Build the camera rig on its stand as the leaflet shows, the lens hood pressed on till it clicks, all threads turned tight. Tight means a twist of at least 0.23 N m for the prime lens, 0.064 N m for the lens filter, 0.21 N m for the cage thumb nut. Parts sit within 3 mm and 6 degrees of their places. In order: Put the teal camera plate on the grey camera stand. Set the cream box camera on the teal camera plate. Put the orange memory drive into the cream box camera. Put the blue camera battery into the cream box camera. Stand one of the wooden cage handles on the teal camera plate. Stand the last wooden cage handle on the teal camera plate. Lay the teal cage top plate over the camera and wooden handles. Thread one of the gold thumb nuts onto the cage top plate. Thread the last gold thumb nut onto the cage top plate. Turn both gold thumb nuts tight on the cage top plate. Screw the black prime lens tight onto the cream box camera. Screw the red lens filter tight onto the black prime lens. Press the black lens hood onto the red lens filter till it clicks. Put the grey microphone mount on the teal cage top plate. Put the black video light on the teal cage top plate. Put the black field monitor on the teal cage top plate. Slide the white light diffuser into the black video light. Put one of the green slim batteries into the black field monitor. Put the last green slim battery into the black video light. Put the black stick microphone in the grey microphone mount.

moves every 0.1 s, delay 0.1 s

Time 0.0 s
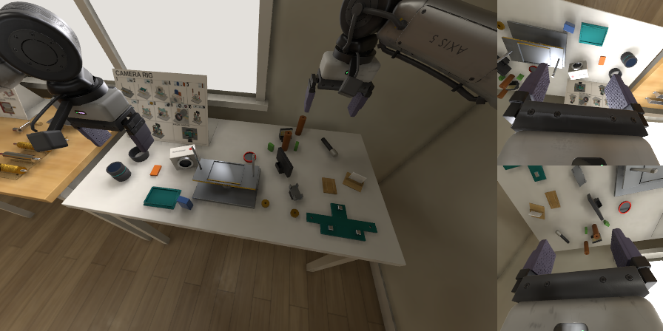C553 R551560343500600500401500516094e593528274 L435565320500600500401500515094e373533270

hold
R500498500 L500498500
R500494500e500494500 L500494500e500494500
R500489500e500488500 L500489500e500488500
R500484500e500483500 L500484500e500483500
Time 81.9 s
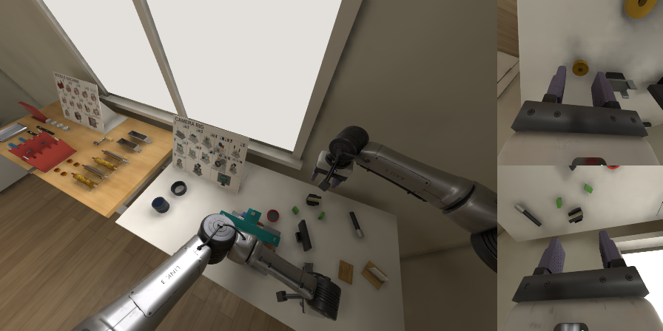C553 R569625333500600500409500542058e619573268 L553685252500600500516500599045e479622284

L500517500
L499520500
L500517500500499500500
L500510501
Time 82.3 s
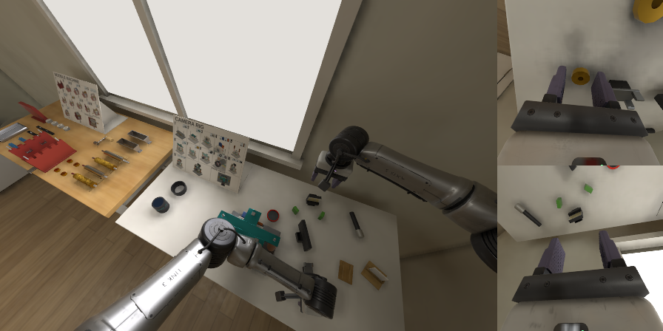C553 R569625333500600500409500542058e619573268 L552692252500600500516500599045e479625282

L500503500500500500500
hold
L500500500500500500460
L500500500500500500460
L500500500500500500460
hold
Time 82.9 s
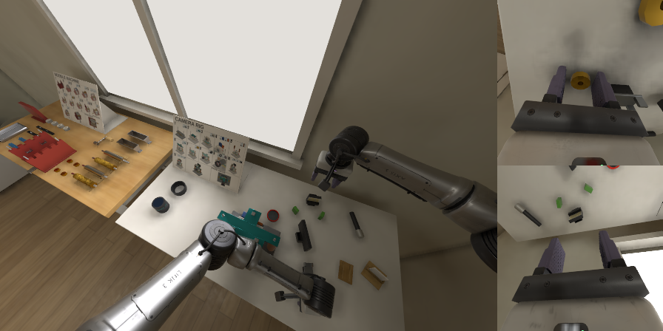C553 R569625333500600500409500542058e619573268 L552693252500600500516500599045e479626281

L500500500500500500460
L500500500500500500466
hold
hold
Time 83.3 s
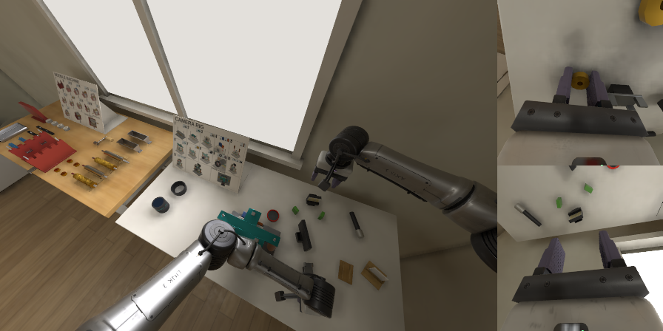C553 R569625333500600500409500542058e619573268 L552693252500600500516500599027e479626281

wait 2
L500486500
L500470501
L499455502
L497446502e500475518
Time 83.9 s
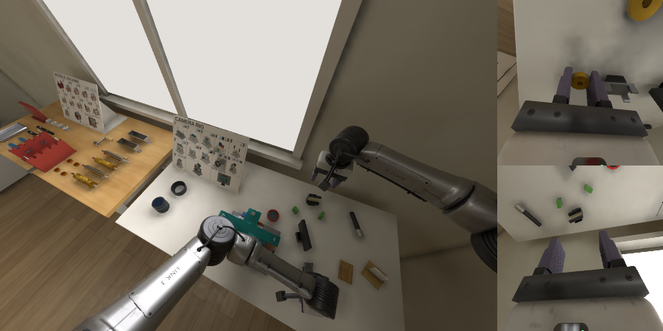C553 R569625333500600500409500542058e619573268 L552685253500600500516500599027e479624284

L493442506500499500500e496472521
L487443511500495501500e490474521
R499500500 L479448517499483501500e480481520
L472454521499470500500
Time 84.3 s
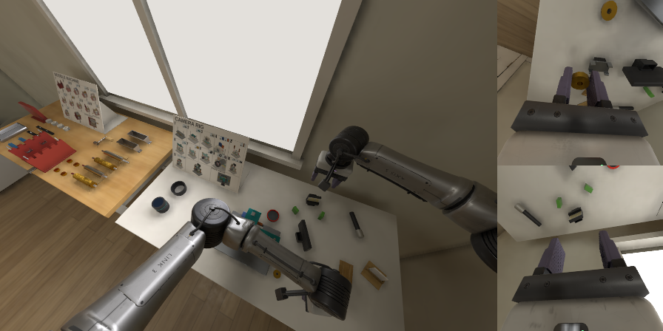C553 R569625333500600500409500542058e619573268 L548660256500600500509500600027e476613292

L467463525500459500500
L465471528500453501500e463490516
L463477530500451501500e459485517
L461480531500451501500e456482516
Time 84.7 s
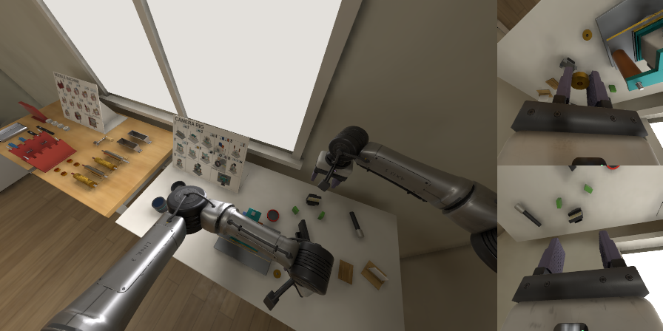C553 R569625333500600500409500542058e619573269 L534644267500600500449500586027e462608300

L460483531499451501500e454482513
L460484532499451500500e452487508
L460484532500452500500e451490504
L460484531500452501500e452481504
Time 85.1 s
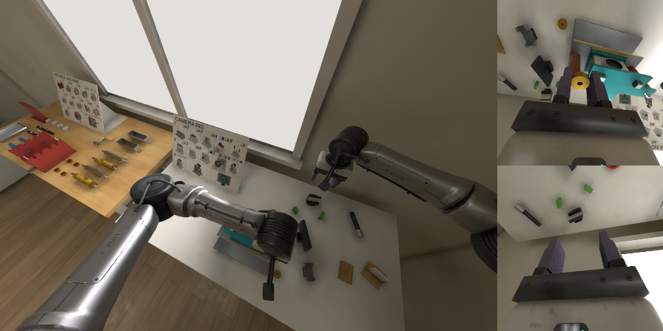C553 R569625333500600500409500542058e618573268 L516637281500600500404500529027e442601305

L461484531500451501500e453481501
L461485532500451500500e454490495
L460487532500452500500e456495491
L460491531500453501500e457494490
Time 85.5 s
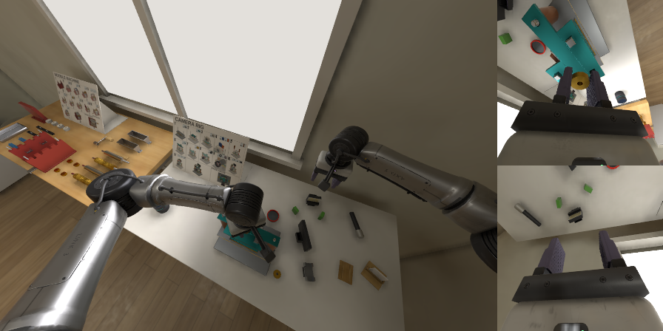C553 R569625333500600500409500542058e619573268 L499630295500600500410500456027e421595305

L463497529500458500500
L468505526500465500500
L475516519500475500500
L483524513501485501500
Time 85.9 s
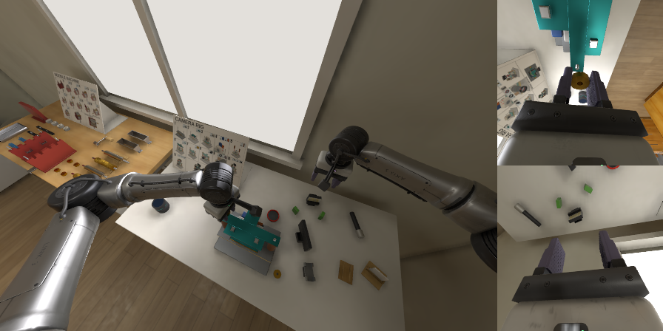C553 R569625333500600500409500542058e619573268 L483630306500600499450500414027e404594300

L491526507500493501500
L497522502500498500500
L500513500
L500504500
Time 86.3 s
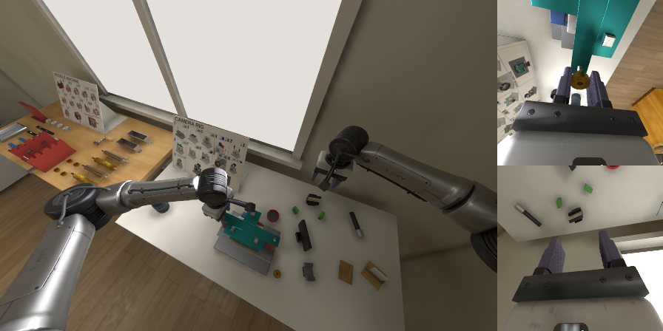C553 R569625333500600500409500542058e618573268 L480640309500600500458500409027e399599296

hold
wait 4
L501499500
hold
hold
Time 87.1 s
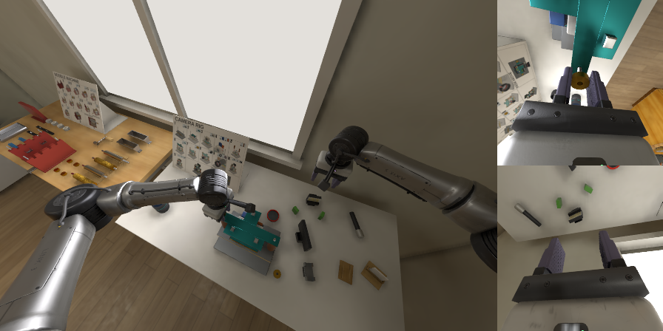C553 R569625333500600500409500542058e618573268 L480640309500600500458500409027e400599296

hold
L499504501
L499508501
L499510500
L500509500
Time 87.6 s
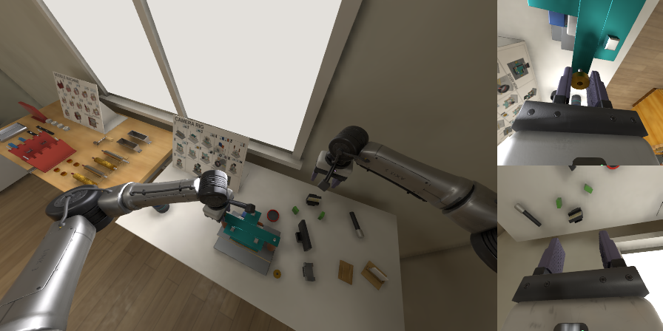C553 R569625333500600500409500542058e618573268 L480642309500600500458500409027e399600295

L500508500
L500506500
hold
L499503500500499500500
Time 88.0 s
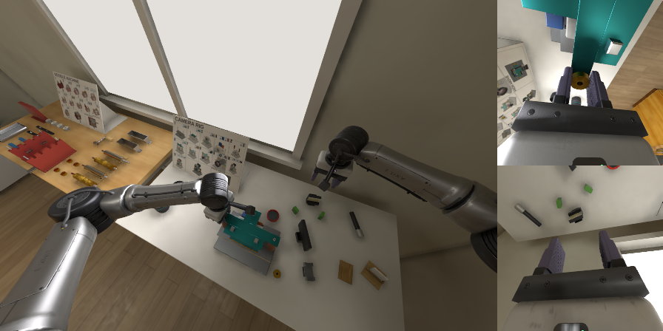C553 R569625333500600500409500542058e618573268 L480645309500600500458500409027e400602295

hold
hold
R494502488500498500484
R486504475500495500500
R479507463500487500500
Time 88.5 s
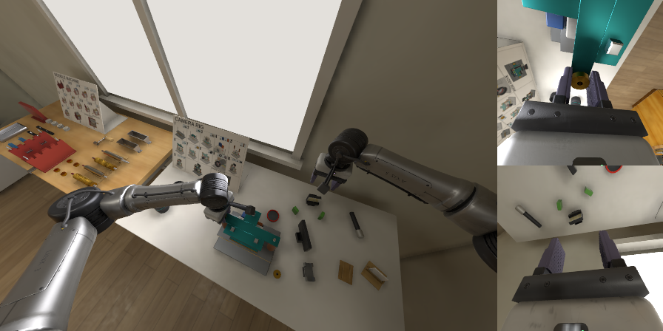C553 R566626328500600500408500538053e620573267 L480645309500600500459500409027e399602295

R475508455500479500500e508501492
R473509450500474500500e507499493
R472509448499471500500e505503495
R471509448499470500500e501505499
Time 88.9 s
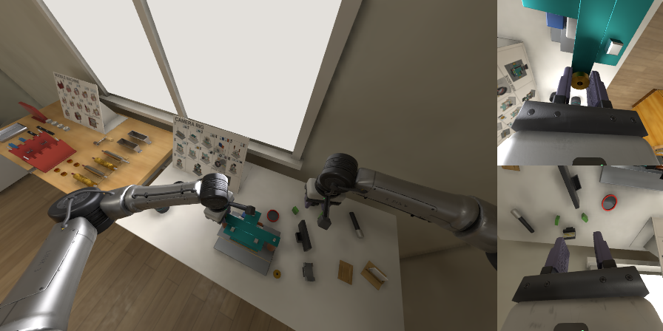C553 R556629310500600501400500508042e623573264 L480645309500600500459500409027e399602295

R471510448499470500500
R471512449499470500500
R472515450500470500500
R474524453500471500500
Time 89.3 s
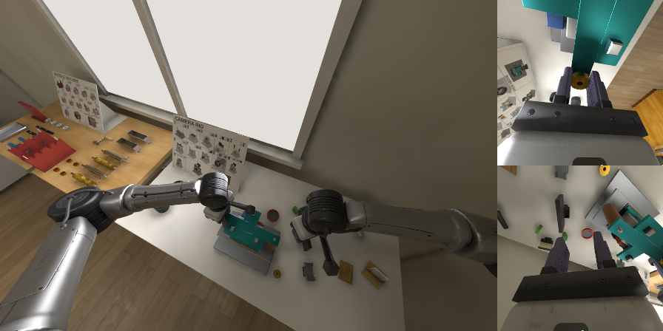C553 R544633287501600500407501464042e622576265 L480644309500600500459500409027e399601295

R477533458499471501500
R481542466499473501500
R486549474499477500500
R491554483500486500500
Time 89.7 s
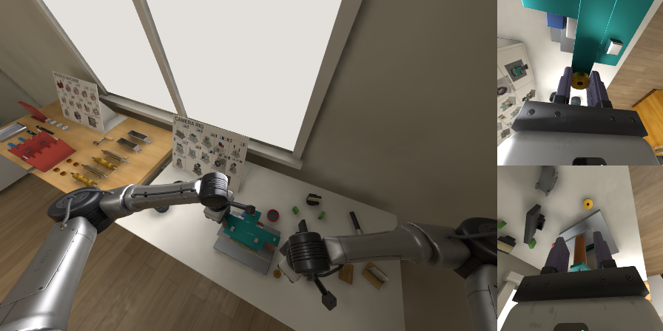C553 R534649270500600500430500429042e616586269 L480644309500600500459500409027e399602295

R495557491500494500500e489532497
R498557496
R499553499
R500541500
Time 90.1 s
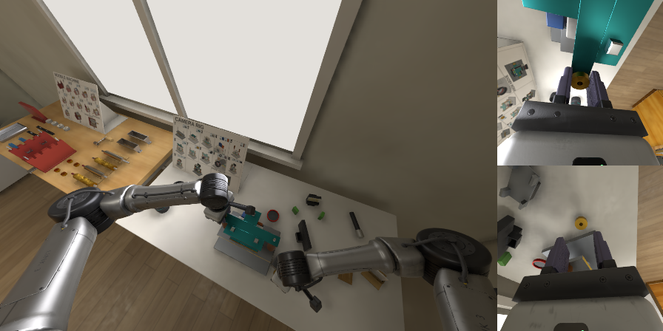C553 R532675266500600500437500422042e610601268 L480645309500600500459500409027e399602295

R500527500
R501513500
R500504500
R500500501
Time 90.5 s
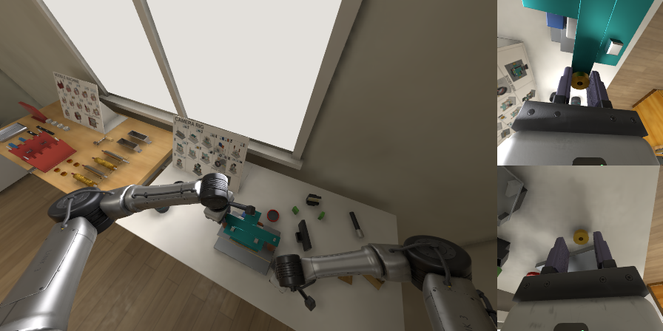C553 R532685266500600500437500422042e608608266 L480645309500600500459500409027e399602295

hold
R500501500
R500508500
R500516500
R500519499
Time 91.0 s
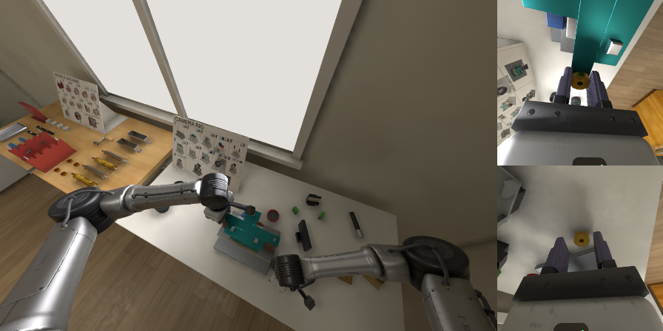C553 R532687267500600500437500422042e608609266 L480645309500600500459500409027e399602295

R500518500
R500511500
hold
hold
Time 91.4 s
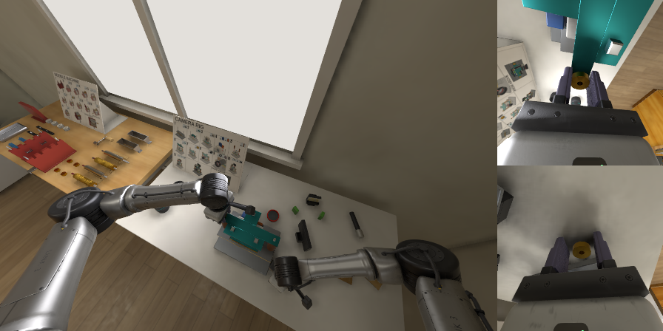C553 R533694266500600500437500422042e606613265 L480645309500600500459500409027e399602295

R500499500500500501460
R500500500500500501460
R500500500500500500460
R499500500500500500463
hold
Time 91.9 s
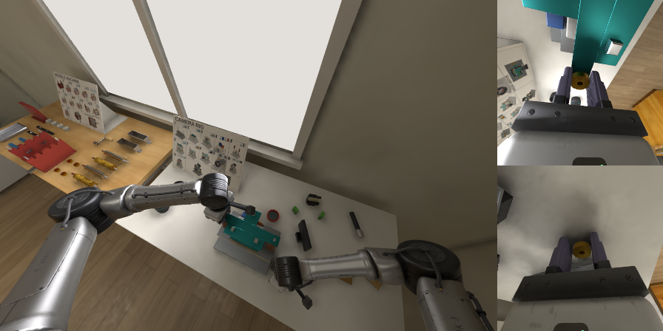C553 R533693266500600500437500422029e607613265 L480645309500600500459500409027e399602295

hold
hold
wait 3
R500486500
R500471500500499500500
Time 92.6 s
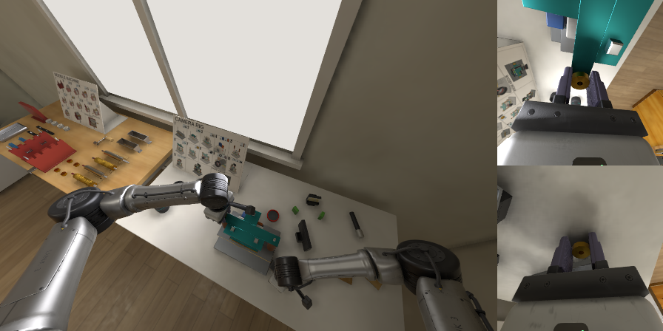C553 R532693266500600500437499422028e607613265 L480645309500600500459500409027e399602295

R500457501500497500500
R500448500500495499500
R500443501500493499500
R499443503500493500500
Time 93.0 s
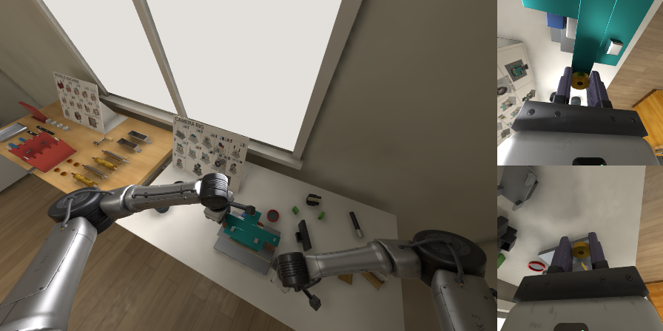C553 R532673266500600500441500419028e610603268 L480645309500600500459500409027e399602295

R498443507500493500500
R497444511499493500500
R495451517499493500500
R493459522500494500500
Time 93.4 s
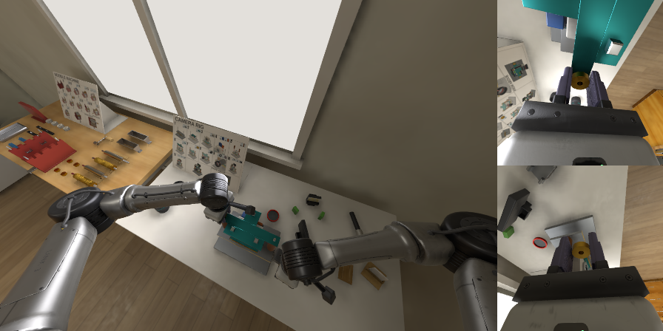C553 R532648270500600500450500413028e612587272 L480645309500600500459500409027e399602295

R490469530500494500500
R490479534500495500500
R491490530500497500500
R494500522500498500500
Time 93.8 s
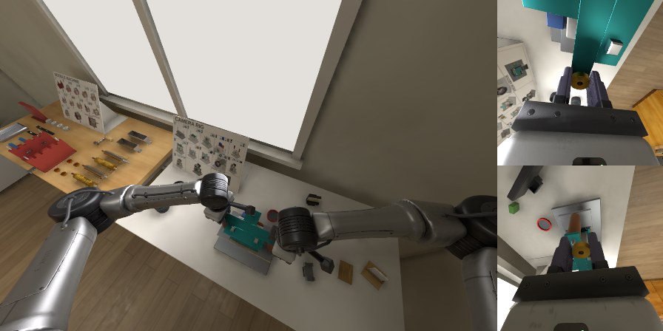C553 R528636283500600500458500409028e608576276 L480645309500600500459500409027e399602295

R496509513
R498514505
R499510501
R500504500
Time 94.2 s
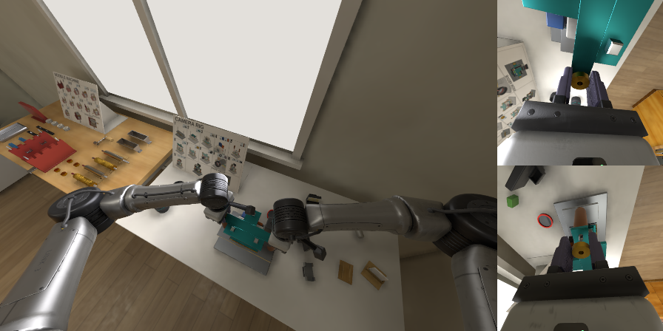C553 R526640288500600500459500409028e606577278 L480645309500600500459500409027e399602295

hold
hold
R500503500
R500507500
R500510500
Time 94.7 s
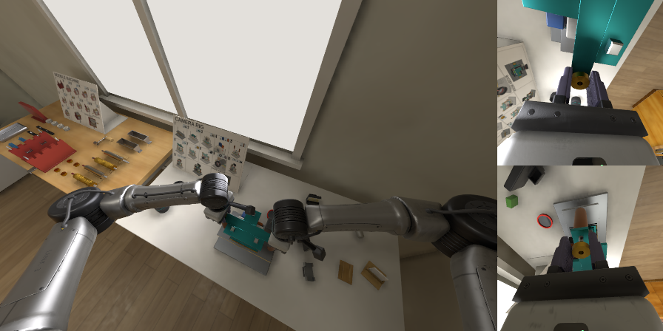C553 R526641288500600500459500409028e606578278 L480645309500600500459500409027e399602295

R500509500
R500508500
R500506500
R500503501
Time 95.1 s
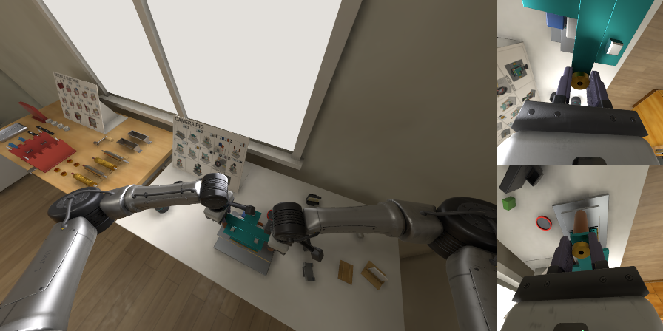C553 R526645288500600500459500409028e606581277 L480645309500600500459500409027e399602295

hold
hold
R499501500501517500500
R498501499501534500500
R498501499500540500500
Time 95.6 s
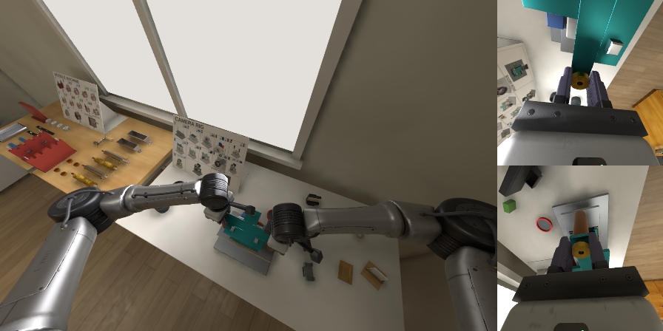C553 R526645288500600500450500413028e606582277 L480645309500600500459500409027e399602295

R498501499500540500500e498505500
R498501500500540500500
R498501500500537500500
R499501501500523500500
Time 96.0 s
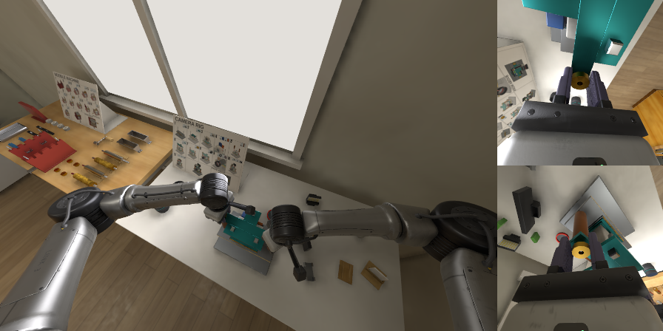C553 R525645287500600500410500456028e605584277 L480645309500600500459500409027e399602295

R500501501500509500500
hold
hold
R500501502500500500510
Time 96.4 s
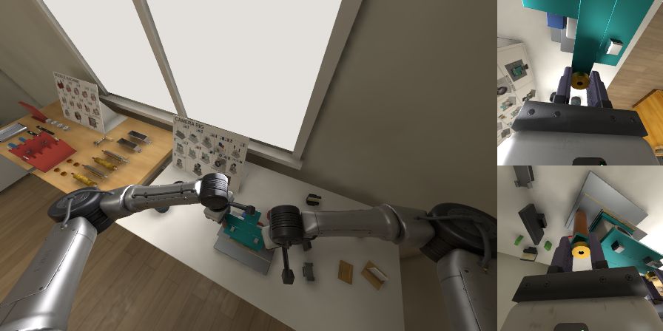C553 R525645286500600500403500476028e605586277 L480645309500600500459500409027e399602295

R500501502500500500508
hold
hold
R500500500
hold
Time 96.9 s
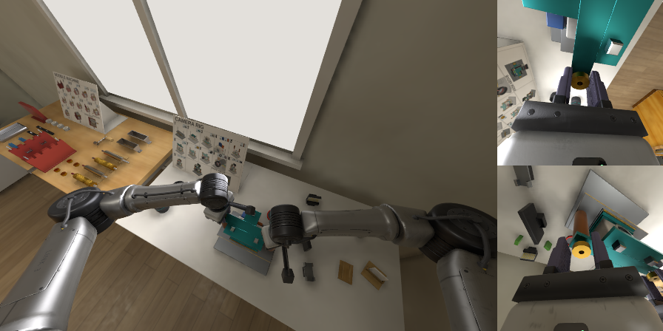C553 R525645287500600500403500476036e605586277 L480645309500600500459500409027e399602295

hold
R499500502
R499499504
R499499504
R499499504500497500500
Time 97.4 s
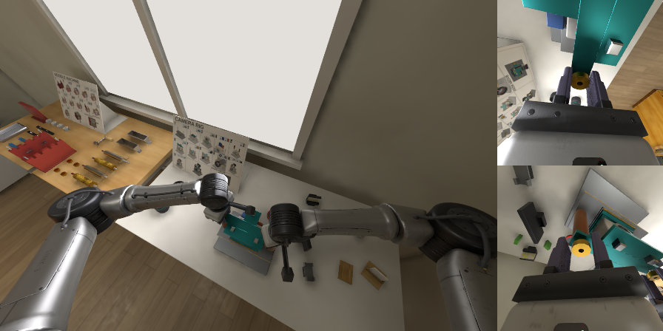C553 R525645288500600500403500476036e605586277 L480645309500600500459500409027e399602295

R499500503500482500500
R499500501500465500500
R499500499500458500500
R500500499500456500500
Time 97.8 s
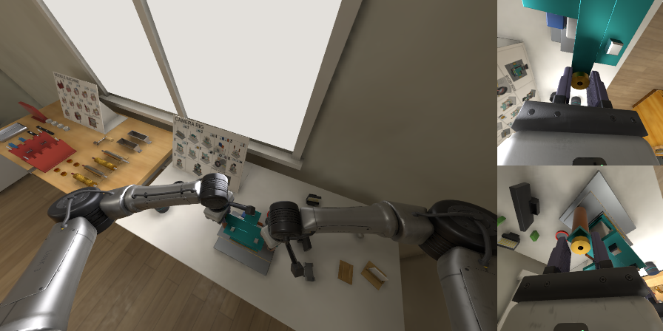C553 R524645289500600500417500443036e604584278 L480645309500600500459500409027e399602295

R500500500500456500500
R500500500500459500500
R500500500500475500500
hold
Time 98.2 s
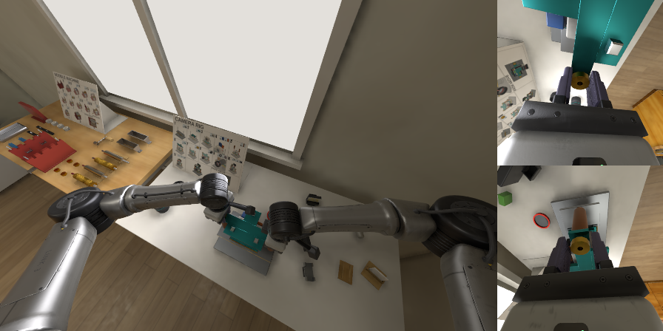C553 R525645289500600500465500406036e604581279 L480645309500600500459500409027e399602295

R500500500500499500500
R500500500500500500488
hold
hold
hold
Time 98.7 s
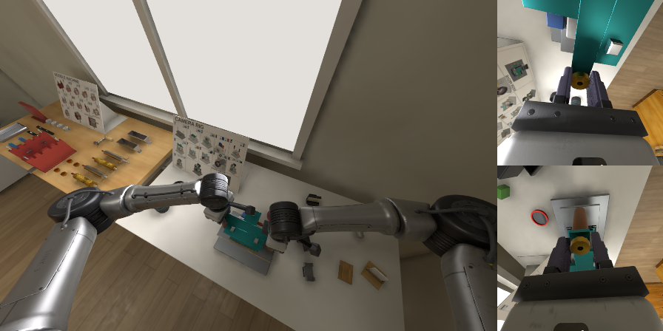C553 R525645289500600500468500405036e604581279 L480645309500600500459500409027e399602295

hold
hold
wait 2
R500500500500523500500 L499502500500524500500
R500500500500547500500 L499501500500548500500e500488504
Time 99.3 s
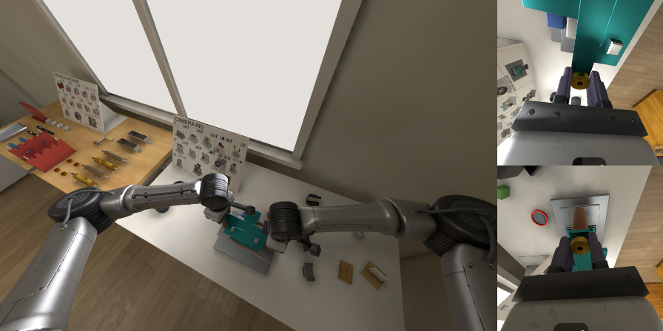C553 R525645289500600500464500407029e604581279 L480645309500600500455500411027e399602295

R500500500500555500500 L500501501500556501500
R500500501500555500500 L500501501500557501500
R500500501500555500500 L500501501500557500500
R500500501500556500500e500509498 L500501501500557500500
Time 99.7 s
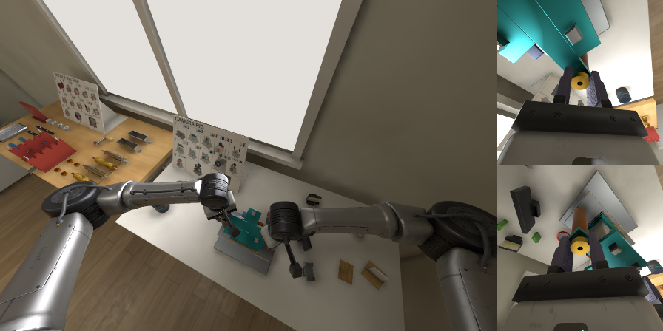C553 R525645289500600500407500463029e604585278 L480645309500600500403500474027e399597296

R500500501500556500500 L500501501500558500500
R500500501500555500500 L501501501500558500500e501488504
R500500501500556500500 L501501501500558500500
R501500501500556500500 L501501501500557500500
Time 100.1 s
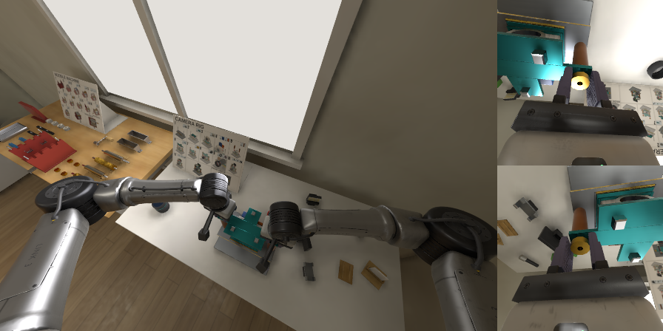C553 R524645289500600500411500545029e605590276 L480645309500600500418500557027e399593298

R501500501500555500500 L501501501501557500500
R501500501500555500500 L501501500501558500500
R501500500500556500500 L502501500500558500500e502488504
R501500500500556500500 L502501500500557500500
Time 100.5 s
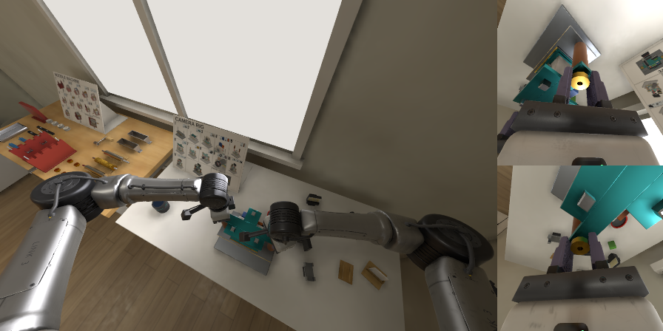C553 R524645289500600500475500597029e605595274 L480645309500600500490500599027e399590299

R501500500500555500500 L502501500500557500500
R501500500500555500500 L502501499500557500500
R501500500500556500500 L501501499500557500500
R501500500500556500500e498511496 L501501499500557500500e502491502
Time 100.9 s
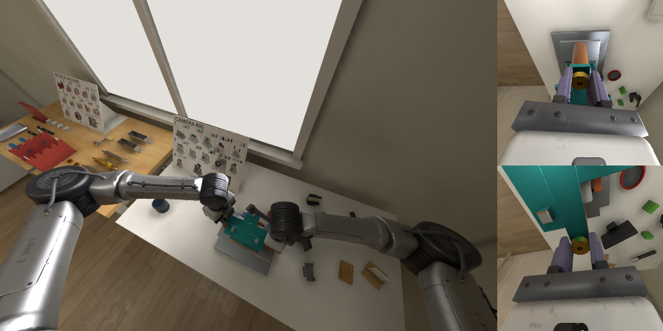C553 R524645289500600500555500583029e605601272 L480645309500600500568500573027e400585300

R501500500500556500500 L501501499500557500500
R501500500500555500500 L501501499500557500500
R501500500500555500500 L501501499500557500500
R500500500500556500500e498511496 L500501499500557500500e501491502
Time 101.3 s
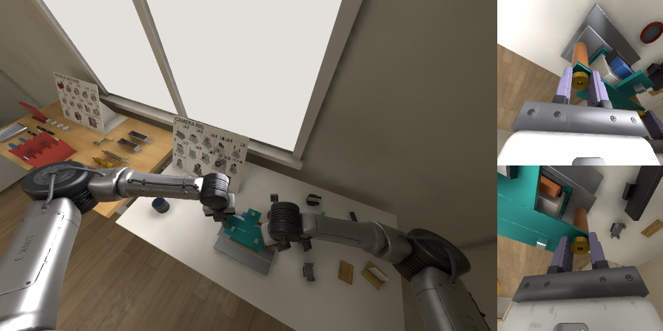C553 R524645289500600500599500514029e604607270 L480645309499600500600500495027e401582301

R500500500500556500500e500501500 L500501499500557500500
R500500500500555500500 L500501499500557500500
R500500500500555500500e501499500 L500501499500557500500
R500500500500556500500 L499501499500553500500
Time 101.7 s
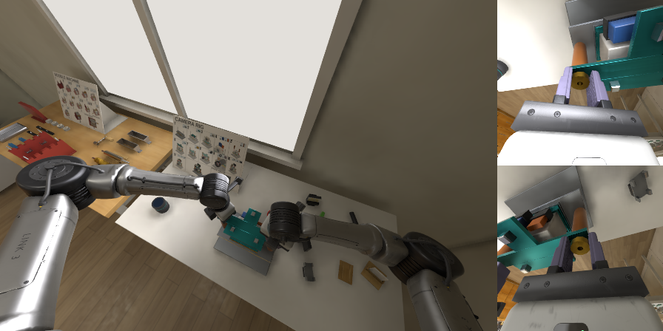C553 R524645289500600500576500435029e603611269 L480645309500600500561501421027e401579301

R500500500500555501500e498509496 L499501499500533500500
R500500500500551500500
R500500500500532500500
R500500500500512500500 L499501500500500500500
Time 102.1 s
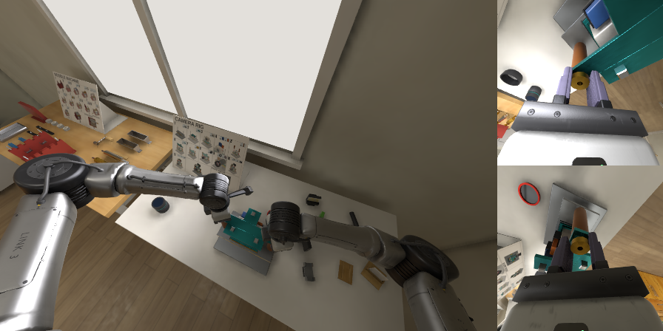C553 R525645289500600500510500400029e602613268 L480645309500600500525500403027e402577302

hold
hold
R500500500500500500510 L499501499500499500510
R500500500500500500508
hold
